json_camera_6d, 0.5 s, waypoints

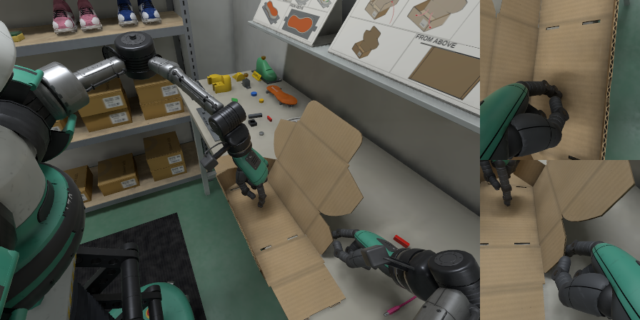R 204 216 510, -36 69 63, 12 -63 76, 0, tips 33 78 95, 29 110 121, 5 41 64, -10 37 59, -22 38 54. L 8 78 676, -25 52 81, -86 -50 6, 0, tips 33 -78 94, 29 -108 122, 5 -41 64, -10 -38 59, -22 -38 54. Base. Camera 1371, -4 -77 -64
{"right": {"position": [0.204, 0.216, 0.510], "rotation": [-0.924, -0.354, -0.147, 0.121, -0.634, 0.764], "gripper": 0.000, "thumb": [0.033, 0.078, 0.095], "index": [0.029, 0.110, 0.121], "middle": [0.005, 0.041, 0.064], "ring": [-0.010, 0.037, 0.059], "little": [-0.022, 0.038, 0.054]}, "left": {"position": [0.008, 0.078, 0.676], "rotation": [-0.442, 0.686, -0.578, -0.862, -0.504, 0.060], "gripper": 0.000, "thumb": [0.033, -0.078, 0.094], "index": [0.029, -0.108, 0.122], "middle": [0.005, -0.041, 0.064], "ring": [-0.010, -0.038, 0.059], "little": [-0.022, -0.038, 0.054]}, "base": [0.000, 0.000, 0.000]}

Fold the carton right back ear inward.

{"right": {"position": [0.146, 0.209, 0.501], "rotation": [-0.867, -0.460, -0.193, 0.161, -0.624, 0.765], "gripper": 0.000, "thumb": [0.033, 0.078, 0.094], "index": [0.029, 0.110, 0.121], "middle": [0.005, 0.040, 0.065], "ring": [-0.010, 0.037, 0.059], "little": [-0.022, 0.038, 0.054]}, "left": {"position": [0.007, 0.082, 0.681], "rotation": [-0.445, 0.686, -0.576, -0.852, -0.522, 0.036], "gripper": 0.000, "thumb": [0.033, -0.078, 0.094], "index": [0.030, -0.118, 0.118], "middle": [0.005, -0.040, 0.064], "ring": [-0.010, -0.038, 0.059], "little": [-0.021, -0.038, 0.054]}, "base": [0.000, 0.000, 0.000]}
